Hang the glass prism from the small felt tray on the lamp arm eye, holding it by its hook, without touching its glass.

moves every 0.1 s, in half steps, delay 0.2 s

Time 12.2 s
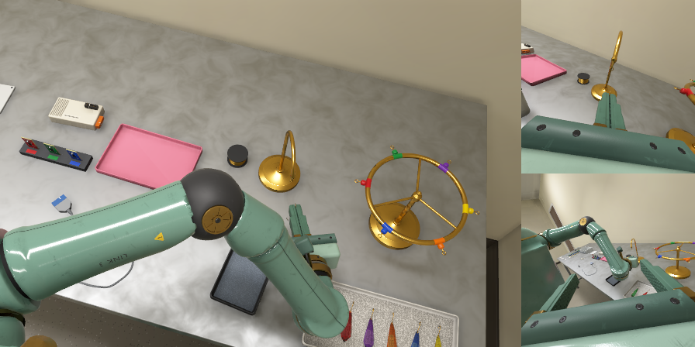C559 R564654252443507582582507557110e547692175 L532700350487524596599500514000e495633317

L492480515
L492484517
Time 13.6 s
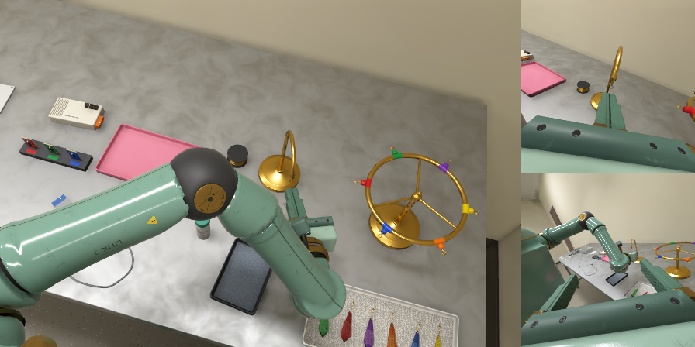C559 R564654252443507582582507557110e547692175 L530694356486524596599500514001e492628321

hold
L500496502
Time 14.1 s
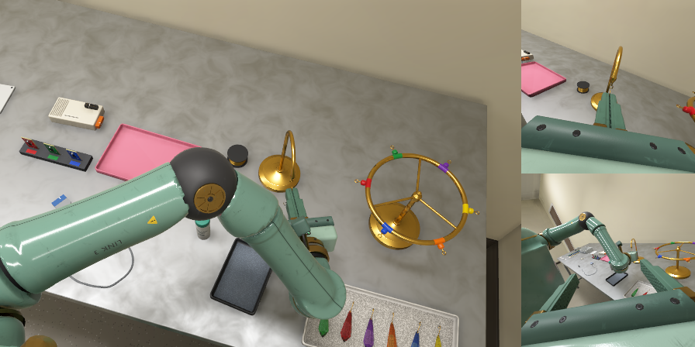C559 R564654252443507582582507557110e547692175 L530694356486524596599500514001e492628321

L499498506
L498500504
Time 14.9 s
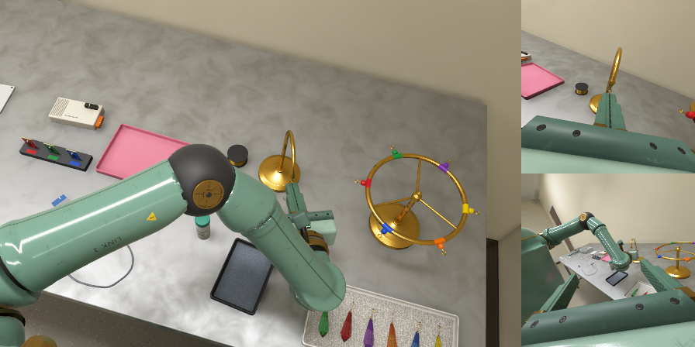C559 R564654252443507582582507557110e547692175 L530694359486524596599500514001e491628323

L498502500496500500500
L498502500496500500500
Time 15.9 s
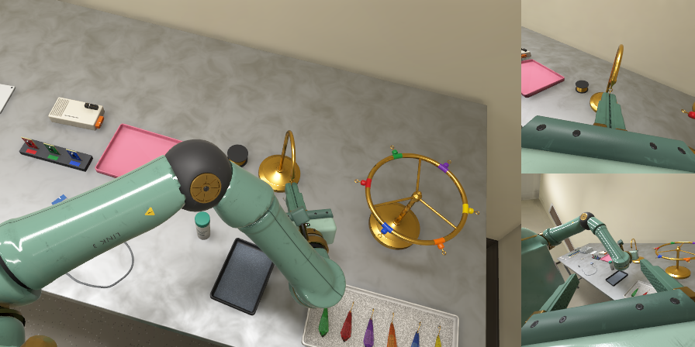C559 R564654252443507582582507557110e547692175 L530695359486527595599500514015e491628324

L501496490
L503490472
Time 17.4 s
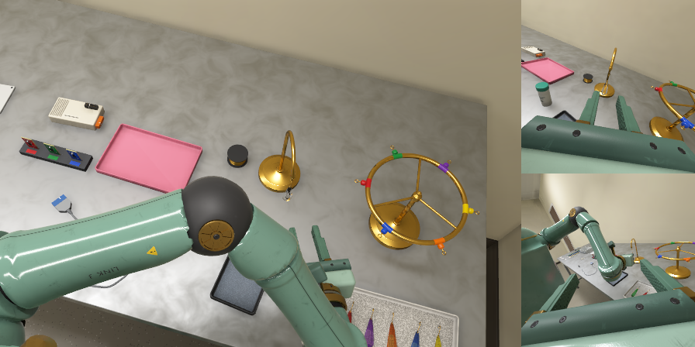C559 R564654252443507582582507557110e547692175 L534688333486527595599500514031e497622308

hold
hold
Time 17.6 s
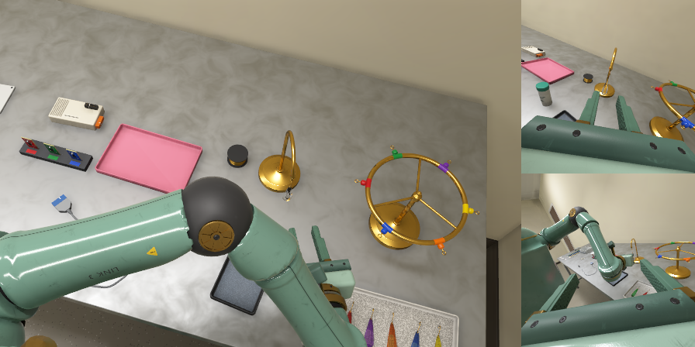C559 R564654252443507582582507557110e547692175 L534688333486527595599500514031e497622308

hold
hold
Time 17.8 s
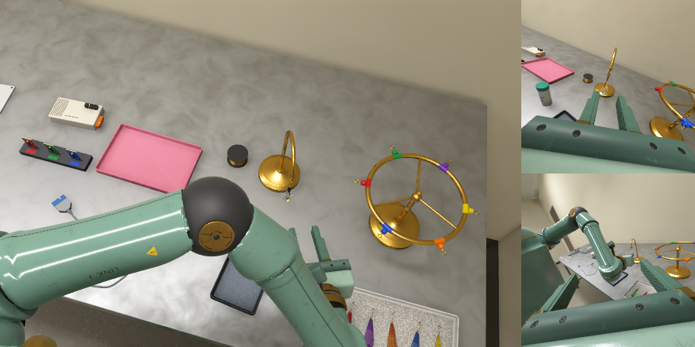C559 R564654252443507582582507557110e547692175 L534688333486527595599500514031e497622308

hold
hold
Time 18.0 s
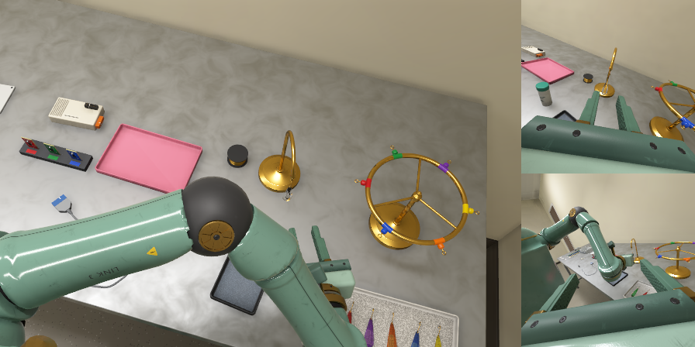C559 R564654252443507582582507557110e547692175 L534688333486527595599500514031e497622308

hold
hold
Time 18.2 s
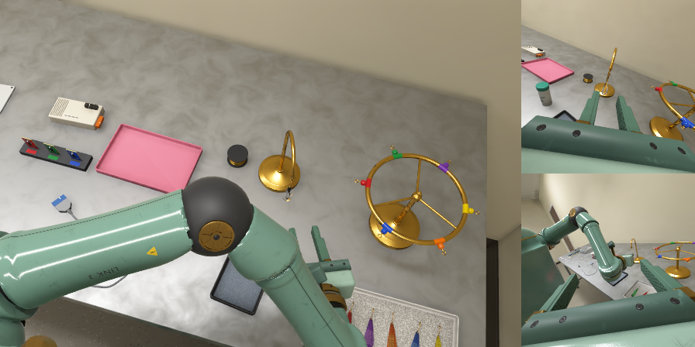C559 R564654252443507582582507557110e547692175 L534688333486527595599500514031e497622308

done
